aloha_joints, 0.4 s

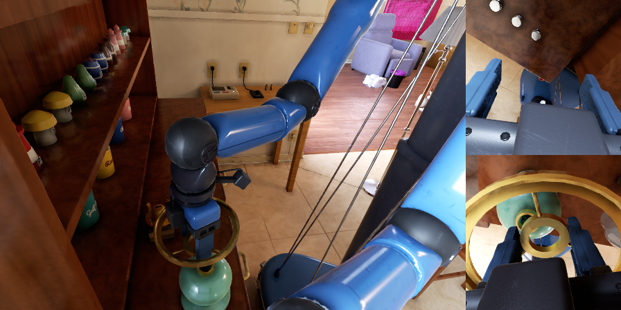R joints -39 42 59 0 -102 15, 540 155 166, 0 0 -100, 41 -91 0, 55. L joints 26 11 98 0 -109 0, 459 398 103, 0 0 -100, 43 -90 0, 94. Torso joints 801. Base. Camera 547 471 586, -18 -80 -57, -98 18 6
[0.446, 0.199, 1.709, -0.003, -1.904, -0.001, 1.00, -0.680, 0.740, 1.033, -0.004, -1.774, 0.260, 0.59, 0.801, 0.000, 0.000, 0.000]

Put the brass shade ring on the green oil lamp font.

[0.446, 0.198, 1.709, -0.002, -1.905, -0.001, 1.00, -0.719, 0.751, 0.915, 0.001, -1.656, 0.273, 0.49, 0.801, 0.000, 0.000, 0.000]
